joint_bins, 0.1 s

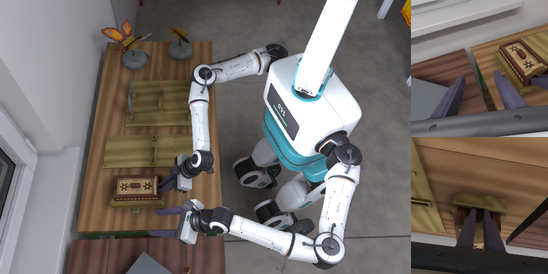R joints 97 -1 -108 74 -115 78 -79, 606 3 59, 55 -20 -81, 33 94 0, 15. L joints 91 51 -90 93 -101 38 14, 670 168 170, 67 -45 -59, -55 -83 0, 60. Torso joints 250. Base. Camera 684 591 1317, -21 -50 -84, -93 37 2

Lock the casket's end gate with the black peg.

128 128 128 129 128 128 129 0 128 128 128 128 128 128 128 120 128 128 128 128
